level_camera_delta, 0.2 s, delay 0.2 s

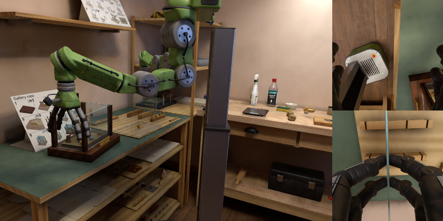R -162 330 2054, -1 100 -2, -48 -2 -88, 0, tips 18 -6 145, 18 7 146, -18 7 146, -18 -6 146. L -339 310 927, 0 100 0, -87 0 49, 126, tips 18 74 147, 18 -74 147, -18 -74 147, -18 74 147. Base. Camera 1356, 1 23 97, 100 -4 0

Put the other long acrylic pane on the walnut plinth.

R457474455500500500500t500519489i500471481m500471482r500528482 L500500500 B500500500
